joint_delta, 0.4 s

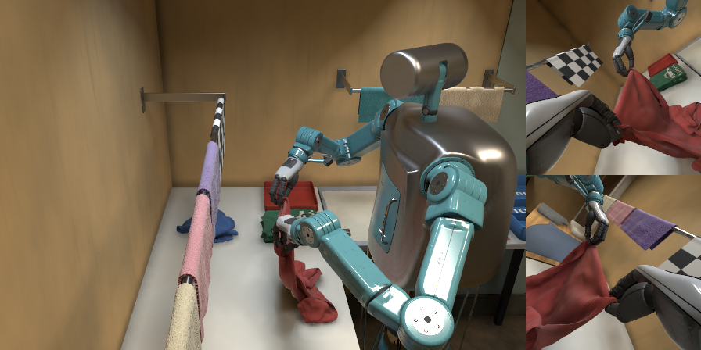R joints 27 43 -27 134 54 -66 5, 409 -114 270, 20 23 -95, 60 74 31, 0, tips 14 44 122, 21 57 125, 4 56 124. L joints 34 54 -34 129 71 -55 -6, 408 127 273, 16 -27 -95, -48 82 -31, 0, tips 15 -44 122, 20 -57 125, 5 -56 124. Torso joints 376. Base. Camera 467 1136 986, 0 -89 -45, -100 0 0

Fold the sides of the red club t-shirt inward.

R512508482483510512504500t503518492i499486494m500497499 L508495488483509498495500t503484493i499513495m500504498 T543 B500500500
